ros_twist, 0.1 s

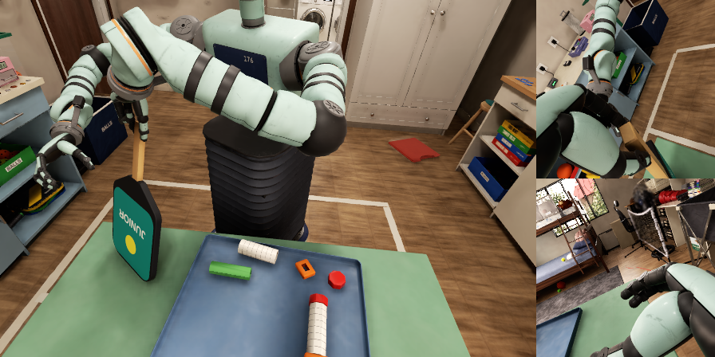R 600 -69 223, 4 94 -34, 100 -4 0, 61, tips 13 2 105, 18 76 106, 3 76 105. L 500 52 321, -1 0 -100, 4 100 0, 8, tips 14 -23 105, 16 -50 105, 5 -38 53. Base. Camera 756 525 599, -66 -43 -62, -57 82 5

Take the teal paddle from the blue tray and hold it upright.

right_twist: {linear: {x: 0.000, y: 0.000, z: 0.000}, angular: {x: 0.00, y: 0.00, z: 0.00}}
right_gripper: {position: 0.061}
right_thumb: {thumb_x: 0.000, thumb_y: 0.000, thumb_z: 0.000}
right_index: {index_x: 0.000, index_y: 0.000, index_z: 0.000}
right_middle: {middle_x: 0.000, middle_y: 0.000, middle_z: 0.000}
left_twist: {linear: {x: 0.109, y: -0.005, z: 0.031}, angular: {x: 0.00, y: 0.00, z: 0.00}}
left_gripper: {position: 0.000}
left_thumb: {thumb_x: 0.000, thumb_y: 0.000, thumb_z: 0.000}
left_index: {index_x: 0.000, index_y: 0.000, index_z: 0.000}
left_middle: {middle_x: 0.000, middle_y: 0.000, middle_z: 0.000}
cmd_vel: {linear: {x: 0.000, y: 0.000}, angular: {z: 0.00}}
